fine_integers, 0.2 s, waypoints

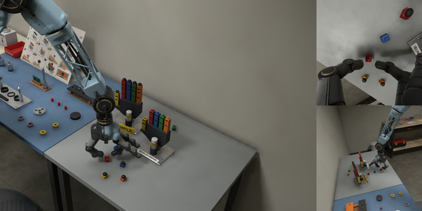R 593 -164 35, 4 -1 -100, 98 -17 4, 29, tips 0 -27 158, 30 125 157, 0 25 160, -30 124 157. Base. Camera 399 -1164 1022, 30 76 -58, 94 -32 7
59291,-16416,3486,23816,19990,362,2852,0,-2684,15773,3034,12456,15682,0,2498,16026,-3034,12433,15675,0,0,0

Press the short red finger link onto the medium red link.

59280,-16308,2973,23813,19989,361,2873,0,-2732,15805,3034,12425,15713,0,2490,16034,-3034,12451,15658,6,-3,1
